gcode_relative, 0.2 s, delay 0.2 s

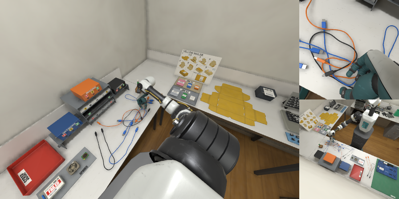R 395 -407 106, -48 20 -86, 88 19 -44, 13, tips 15 27 125, 15 67 125, 7 43 74, -10 40 66, -22 39 60. Base. Head -50 48. Camera 42 -65 748, 43 -51 -75, -77 -64 0

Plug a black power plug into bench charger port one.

G91 G1 X2.5 Y3.3 Z-4.2 A1.4 B-3.2 C6.5 S13.3
